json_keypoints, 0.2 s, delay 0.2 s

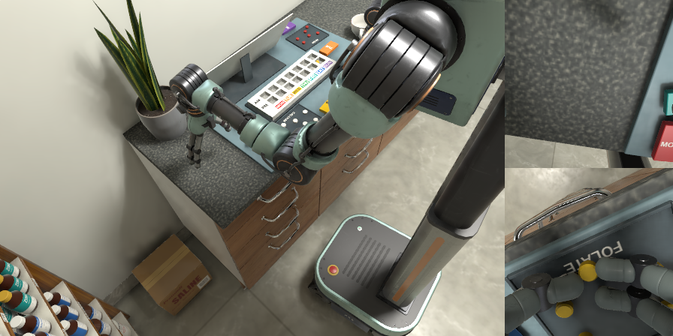R 330 -337 23, 3 5 -100, 49 87 6, 7, tips 0 -12 129, 12 13 130, -12 11 130. L 522 242 124, 0 0 -100, 0 -100 0, 126, tips 0 75 145, 12 -74 147, -12 -74 147. Base. Camera -41 615 918, 43 -38 -82, -79 -60 -13
{"right": {"points": [326.3, -343.3, 142.4, 323.2, -349.0, 21.7, 336.8, -325.2, 23.4], "thumb": [0.0, -12.5, 129.2], "index": [11.5, 12.6, 130.3], "middle": [-11.5, 11.5, 130.1]}, "left": {"points": [522.3, 241.5, 244.0, 522.0, 168.6, 123.9, 522.1, 314.7, 124.0], "thumb": [0.0, 75.1, 145.4], "index": [11.5, -74.1, 146.5], "middle": [-11.5, -74.1, 146.5]}, "base": [0.0, 0.0, 0.000]}

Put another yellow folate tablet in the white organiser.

{"right": {"points": [347.0, -336.6, 174.0, 345.3, -341.9, 53.5, 354.7, -319.4, 54.9], "thumb": [0.0, -11.3, 128.4], "index": [11.5, 11.0, 129.7], "middle": [-11.5, 10.5, 130.1]}, "left": {"points": [522.0, 241.4, 244.2, 521.7, 168.5, 124.1, 521.8, 314.6, 124.3]}}
